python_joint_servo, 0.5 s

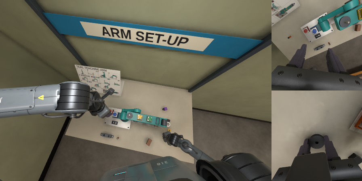R joints -45 36 -24 109 -10 -54 -49, 73 -259 774, 0 0 -100, 99 15 0, 40. L joints 114 34 -112 135 -70 8 -52, 330 140 1172, 0 0 -100, -87 -50 0, 55. Torso joints 596. Base. Camera 215 -11 1703, 36 -7 -93, -19 -98 0
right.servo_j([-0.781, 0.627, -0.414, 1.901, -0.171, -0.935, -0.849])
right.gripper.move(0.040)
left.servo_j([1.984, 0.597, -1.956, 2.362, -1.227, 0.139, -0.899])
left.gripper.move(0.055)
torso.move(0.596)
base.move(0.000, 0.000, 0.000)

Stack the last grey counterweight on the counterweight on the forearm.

right.servo_j([-0.867, 0.646, -0.359, 2.080, -0.243, -0.939, -0.805])
right.gripper.move(0.029)
left.servo_j([1.982, 0.596, -1.958, 2.361, -1.226, 0.136, -0.900])
torso.move(0.597)
